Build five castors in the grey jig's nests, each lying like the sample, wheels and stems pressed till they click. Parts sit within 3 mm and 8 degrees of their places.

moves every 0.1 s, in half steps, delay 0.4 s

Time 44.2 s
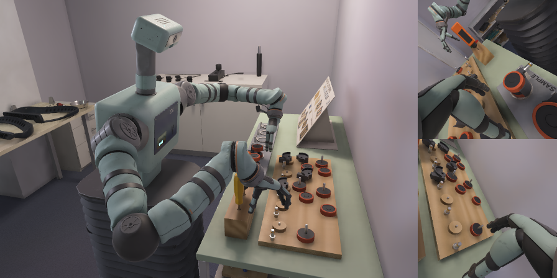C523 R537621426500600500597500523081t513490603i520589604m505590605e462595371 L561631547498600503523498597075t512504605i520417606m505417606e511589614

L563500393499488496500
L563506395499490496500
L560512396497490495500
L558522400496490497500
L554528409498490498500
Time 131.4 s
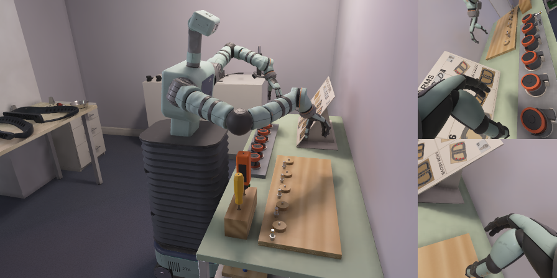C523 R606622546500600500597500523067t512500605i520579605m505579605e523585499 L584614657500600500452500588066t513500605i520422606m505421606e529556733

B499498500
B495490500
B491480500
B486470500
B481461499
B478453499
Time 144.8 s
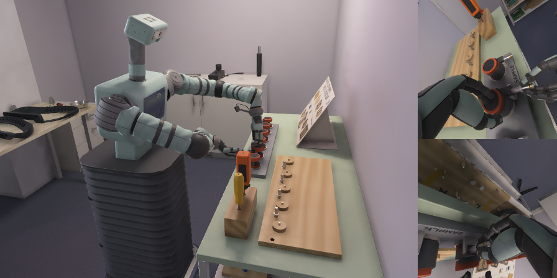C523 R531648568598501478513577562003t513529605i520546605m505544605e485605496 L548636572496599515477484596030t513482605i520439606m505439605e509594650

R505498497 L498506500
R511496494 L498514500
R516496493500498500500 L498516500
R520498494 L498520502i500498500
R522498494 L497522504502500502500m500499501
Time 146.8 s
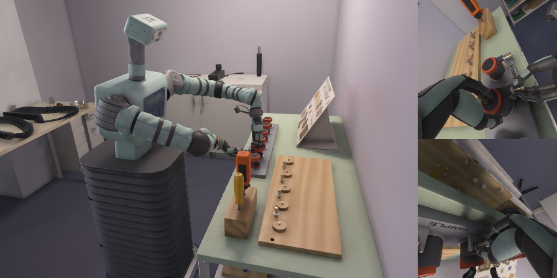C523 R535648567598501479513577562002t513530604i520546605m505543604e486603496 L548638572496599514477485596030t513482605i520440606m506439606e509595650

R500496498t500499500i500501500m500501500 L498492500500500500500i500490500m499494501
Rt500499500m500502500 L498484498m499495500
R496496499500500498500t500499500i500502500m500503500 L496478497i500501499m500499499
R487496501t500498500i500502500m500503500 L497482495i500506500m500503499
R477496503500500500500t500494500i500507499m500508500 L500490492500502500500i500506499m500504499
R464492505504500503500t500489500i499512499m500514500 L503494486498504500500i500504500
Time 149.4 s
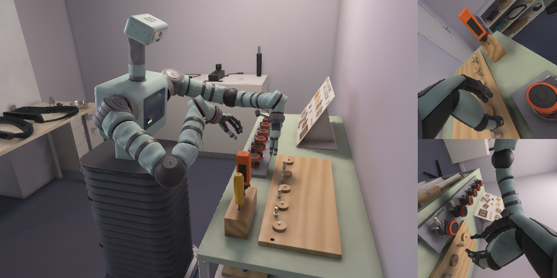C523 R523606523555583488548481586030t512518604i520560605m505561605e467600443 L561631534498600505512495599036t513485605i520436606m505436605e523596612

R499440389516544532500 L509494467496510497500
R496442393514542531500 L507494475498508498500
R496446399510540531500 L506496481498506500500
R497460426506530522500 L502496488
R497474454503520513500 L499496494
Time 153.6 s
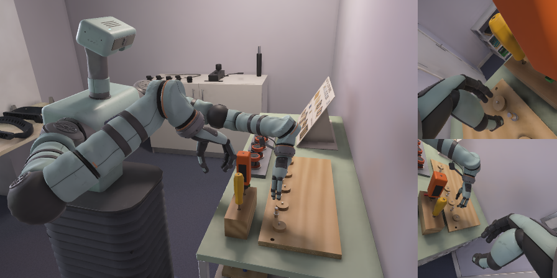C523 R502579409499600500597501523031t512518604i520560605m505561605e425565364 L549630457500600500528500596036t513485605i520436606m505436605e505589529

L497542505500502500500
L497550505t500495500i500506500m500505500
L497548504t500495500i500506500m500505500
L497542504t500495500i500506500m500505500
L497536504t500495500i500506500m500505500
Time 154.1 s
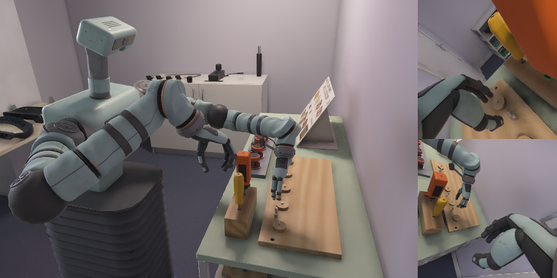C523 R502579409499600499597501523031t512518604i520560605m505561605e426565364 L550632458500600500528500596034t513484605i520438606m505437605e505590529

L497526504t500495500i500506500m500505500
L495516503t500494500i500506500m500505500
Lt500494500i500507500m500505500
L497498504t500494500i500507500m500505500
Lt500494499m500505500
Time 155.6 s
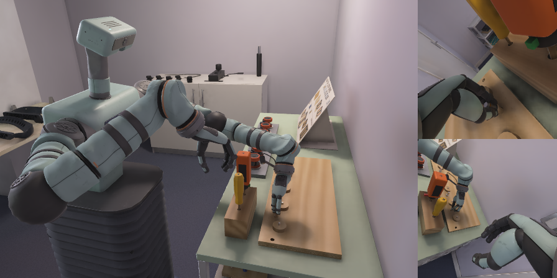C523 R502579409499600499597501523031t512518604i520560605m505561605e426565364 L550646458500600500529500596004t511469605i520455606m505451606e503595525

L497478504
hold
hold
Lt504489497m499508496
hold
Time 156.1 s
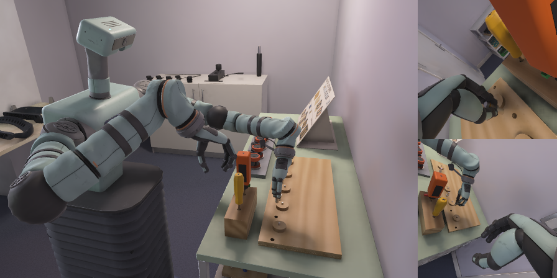C523 R502579409499600499597501523031t512518604i520560605m505561605e426565364 L550631458500600500529500596003t511469604i520456606m506450606e505590529

B500502500
B500507500
B500514500
L498496508t504489496m500504498 B500521500
B500528500
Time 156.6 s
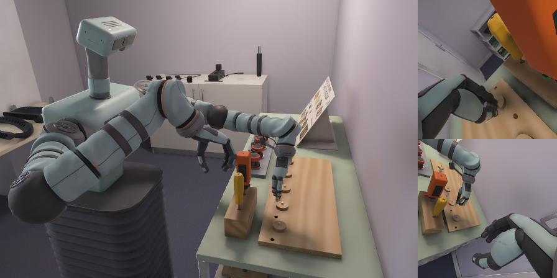C523 R502579409499600499597501523031t512518604i520560605m505561605e426565364 L550631459500600500529500596003t512469605i520455606m505452605e505590529

B500535500
B500542500
B500548500
B500553501
B500557501
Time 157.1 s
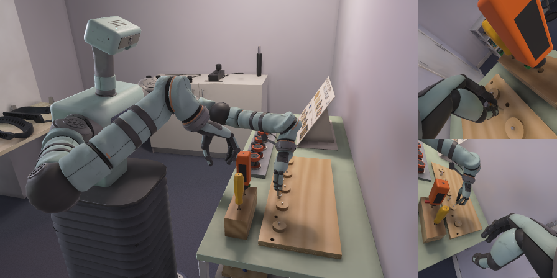C523 R505579420499600499597501523031t512518604i520560605m505561605e429565373 L553631469500600500529500596002t513469604i520455606m505453604e508590538

B500561500
B500565500
B500568501
B500570501
B500571500
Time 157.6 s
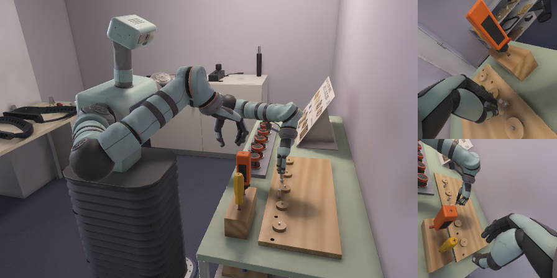C523 R514579447499600499597501524031t512518604i520560605m505561605e436565399 L561631497500600500529500596002t513469604i520455606m505453604e516590564

B500571500
B500570500
B500569500
B500567501
B500564501
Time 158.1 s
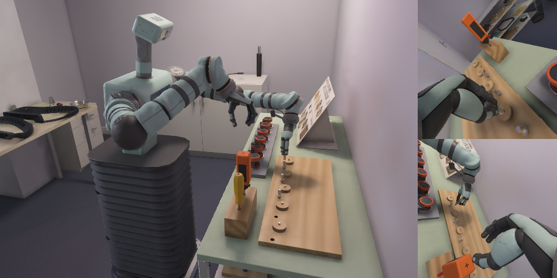C523 R524579480499600499597501524031t512518604i520560605m505561605e447565435 L571631530500600500529500596002t513469604i520455606m505453604e526590600

B500561500
B500557500
Lt502490497i498508497m500503499 B500552500
B500547500
B500541501
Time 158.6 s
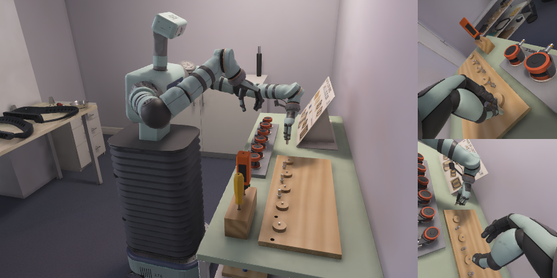C523 R536579520499600499597501524031t512518604i520560605m505561605e458565471 L583631569500600500529500596002t513469604i520455606m505453604e537590636

B500534501
B500528500
B500521500
B500513500
B500506500
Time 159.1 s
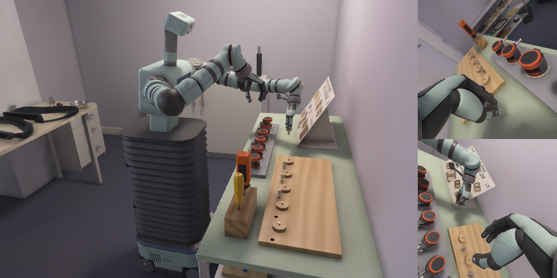C523 R544579546499600499597501524031t512518604i520560605m505561605e466565497 L591631595499600500528500596002t513469605i520455606m505453605e545590662

hold
hold
hold
hold
hold
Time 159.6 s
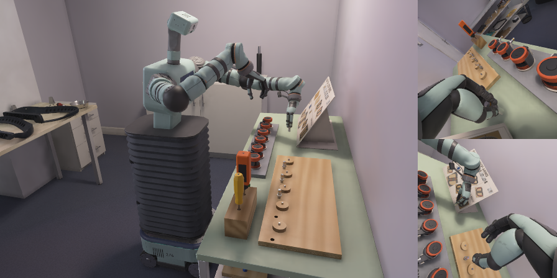C523 R546579554499600499597501524031t512518604i520560605m505561605e469565507 L593631603499600500528500596002t513469605i520455606m505453605e548590672

R500502508500498500500 L481494502497504493500
R500510510500496500500 L462490498495510483500
R500522518498494502500 L434486494492518470500
R501534527498490502500 L408486489490526459500
R503548535497486504500 L396492491489530453500
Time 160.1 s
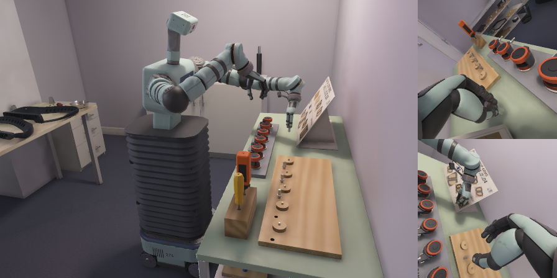C523 R546579553499600499597501524031t512518604i520560605m505561605e469565507 L592631602500600500529500596002t513469605i520455606m505453605e548590672

R506556540497484504500 L394496490492530449500
R508560542497482504500 L396500489495530448500
R508562542497482504500 L398504489496528448500
R506562542497484504500 L398508489501526447500
R506560542497484504500 L398510489503524446500e481536484
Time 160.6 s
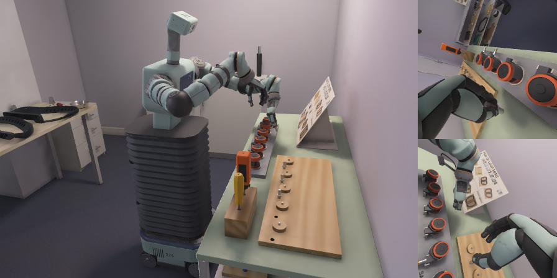C523 R547589559497600498594503533031t512518604i520560605m505561605e472570508 L572628599535593489547493588002t513469605i520455606m505453605e547601689

R506560542497482504500 L400508489506522444500e477538471
R506562542497482505500 L406510489508520444500
R506560540497484505500 L422520490508516444500
R508560540499484504500e523552529 L442534494510514443500
R508560542499482504500 L468548497510510443500
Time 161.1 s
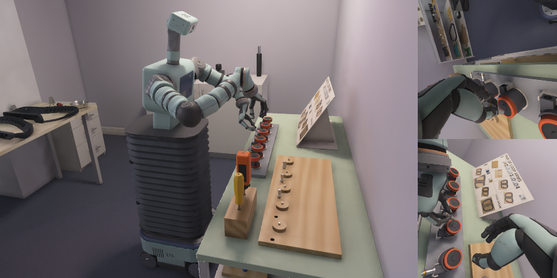C523 R549605569494600494588508546031t512518604i520560605m505561605e480581512 L548630596569568476557469576002t513469605i520455606m505453605e542611691

R506558540499482504500 L490558500509508445500
R505550536497486504500 L502558500510506453500
R504540529498490502500 L508548500507502467500
R502526521500492502500 L510532500504500482500
R500514512 L508516500501500494500
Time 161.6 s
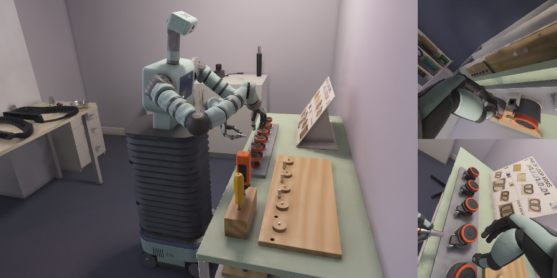C523 R552625581490599491578513562031t512518604i520560605m505561605e487593520 L531638593592521467538433564002t513469605i520455606m505453605e535620683

R499504506500498500500
L500498500
hold
hold
hold
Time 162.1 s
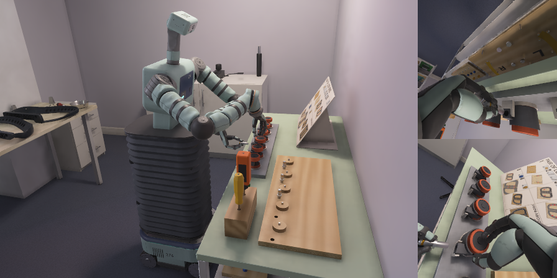C523 R553634586488599489572516567031t512518604i520560605m505561605e490599525 L533648593594502466523423560002t513469605i520455606m505453605e533622681

hold
L500498502
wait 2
R498498500 L505496497502500502500
R498502500 L511494494501502504500
R500502500 L511496496501502504500e515482497
R500502502 L511498498
R498502502 L509496498
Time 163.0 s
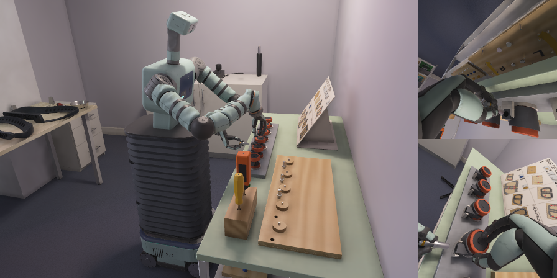C523 R553634587489599489572516568031t512518604i520560605m505561605e490599525 L533648592594503466523423560002t513469605i520455606m505453605e533622681

R498502502 L508496500
R498502500 L508498500
R498502500 L506498499
hold
R498498502
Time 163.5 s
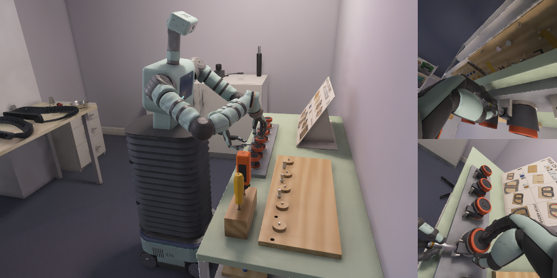C523 R553635586489599489572516568031t512518604i520560605m505561605e489600525 L536648591594505466526423559002t513469605i520455606m505453605e535619681

R498498502 L500496502
hold
R500498502
R500508502 L506498499
R497516504 L513498497
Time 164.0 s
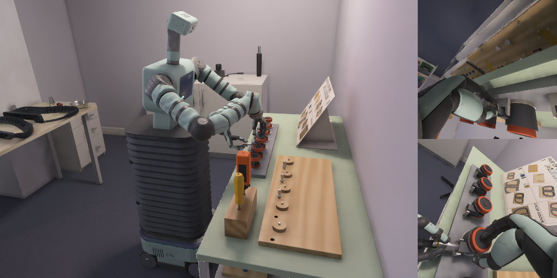C523 R553636586489599489572516568031t512518604i520560605m505561605e489601525 L538648591594505466526423559002t513469605i520455606m505453605e536618681

R498516502 L517496495
R496522499 L519496496
R496524499i501503501 L522498494
R496526497i501504501m501503501 L522498494
Ri501505502m501504502 L526498493m500502500
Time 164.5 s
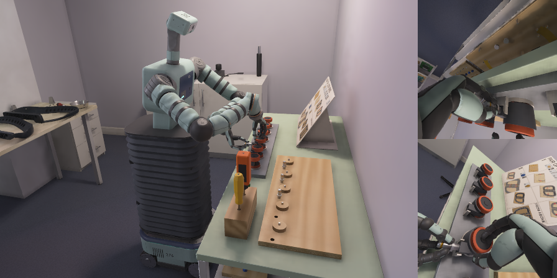C523 R553638586489599490572515568029t512518604i519559605m505559605e489602525 L540648590594505466526423559002t513469605i520455606m505453605e536617681

Ri502506502 L528498492
Rm501504502 L528498494t501489496m500503499
Ri502506502m501504502 L526498495
R496520497i502506502m501504502 L515498497
R496514497497498505500i503507502m501504502 L502498500
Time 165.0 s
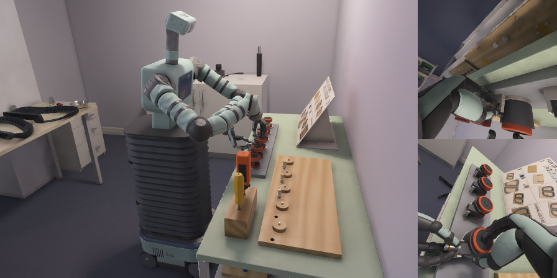C523 R553638587491599490573513567029t512518604i519558604m505559604e488603526 L542648589594505465526424559002t513469605i520455606m505453604e538615681

R496508497m501504502 L493498503
R496504499i502507502 L487496505
Ri502507502m500504502 L487496505
Rm499504502
hold
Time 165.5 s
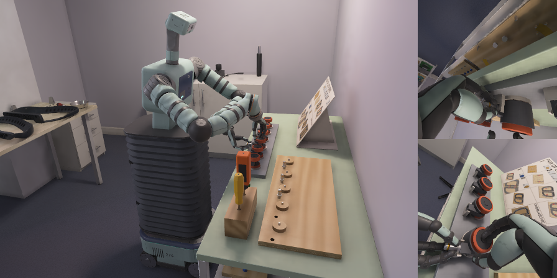C523 R553638586490599491572513568030t512518604i520560605m506560605e488602525 L542648589594505466526423559002t512469604i520455606m505453605e538616681

Ri501508501
R498506502 Lt501492497i499505498
R498500502500500500500 L496498501t500497499i500502499m500501499
R500494502 L500496500t500501500i500499500m500499500
R500486502m499503500 L500496500t500501500m500498500e505492497
R500480502i500502499m500500499 Lt500502500i499498500m500498500e503494496
R500482498500498500500i499496499m500497499 L491496504t500503500i499498500m500498500
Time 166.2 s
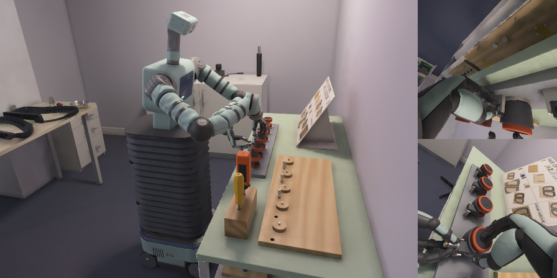C523 R553637586490599490572515568030t512518604i520560606m506561606e489602525 L541648590594505466525423559003t512469604i520455606m505453605e537617681

R501490494i499494499 L480496508t500506500i500493499m500494500
R503492486500496498500m500498499 L467492513497500504500t500510500i501485498m500489500
R506492479502494498500 L458482516496498511500t500509500i499484498
R510492469502490498500 L469466512491496525500i500491500
R516490462502488498500 L482452507486494538500t501503500i500498501e507494514
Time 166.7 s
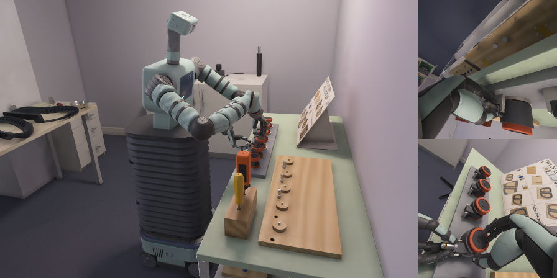C523 R553635586490599490572514568034t512518604i521566606m505563606e489600525 L541648590594505466526423559008t512472604i520452606m505450605e537616681

R519490457504486499500 L493442503482490547500i500502501e510488510
R520492453504484499500 L502438500481484551500e510488510
R519494449503484496500 L507442504481480553500
R519494449503486496500 L512452511481480551500
R518496451504486499500 L522468521484476550500
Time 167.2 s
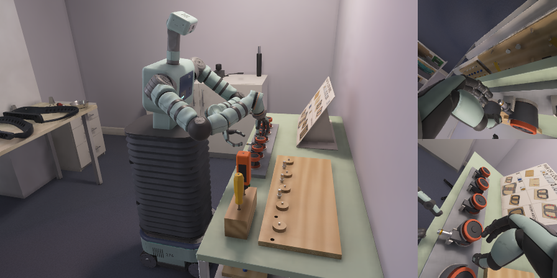C523 R556633579492599491567512574031t512518604i520561606m505561605e487599523 L533642593592520467537433564031t512482604i520437605m505440605e536619684

R520496451502484498500 L533482529485472550500
R520498451503484496500 L540490533488470549500
R520498451503484496500 L542492533490468547500
R518502451502484498500 L542494533495466546500
R518506451500486498500 L542494535496464546500
